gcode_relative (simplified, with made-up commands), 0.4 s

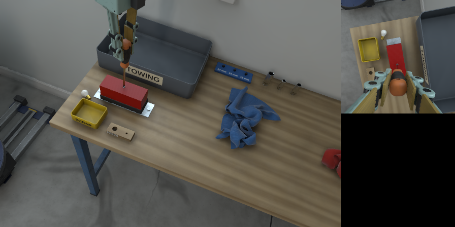R 787 374 254, 0 0 -100, 29 96 0, 31. Camera 1084 -180 825, -12 57 -81, 92 37 12

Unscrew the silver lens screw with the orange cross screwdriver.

G91 G1 X-1.7 Y-0.5 Z0.1 A0.0 B-0.1 C34.9 S22.0
